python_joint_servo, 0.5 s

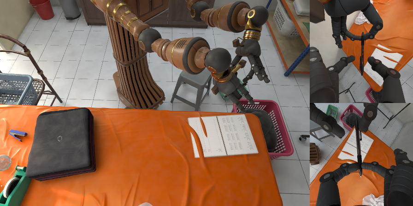R joints 73 1 43 23 -101 10, 799 -164 1233, 25 38 -89, 97 -10 22, 5, tips 0 -15 129, 23 84 143, 0 8 131, -23 83 143. L joints 65 -18 56 24 -85 2, 784 -88 1266, 39 -63 -67, -82 9 -57, 31, tips 0 25 145, 23 -101 131, 0 -24 147, -23 -97 134. Torso joints 876. Camera 929 -683 1878, -39 36 -84, 68 74 0
right.servo_j([1.281, 0.024, 0.757, 0.408, -1.760, 0.167])
right.gripper.move(0.005)
right.move_thumb(0.000, -0.015, 0.129)
right.move_index(0.023, 0.084, 0.143)
right.move_middle(0.000, 0.008, 0.131)
right.move_ring(-0.023, 0.083, 0.143)
left.servo_j([1.126, -0.313, 0.981, 0.419, -1.480, 0.032])
left.gripper.move(0.031)
left.move_thumb(0.000, 0.025, 0.145)
left.move_index(0.023, -0.101, 0.131)
left.move_middle(0.000, -0.024, 0.147)
left.move_ring(-0.023, -0.097, 0.134)
torso.move(0.876)

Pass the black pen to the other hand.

right.servo_j([1.279, 0.023, 0.763, 0.408, -1.762, 0.170])
right.gripper.move(0.000)
right.move_thumb(0.000, -0.012, 0.128)
right.move_index(0.023, 0.086, 0.141)
right.move_middle(0.000, 0.003, 0.128)
right.move_ring(-0.023, 0.085, 0.141)
left.servo_j([1.155, -0.331, 0.844, 0.415, -1.370, 0.016])
left.gripper.move(0.032)
left.move_index(0.023, -0.103, 0.129)
left.move_ring(-0.023, -0.101, 0.130)
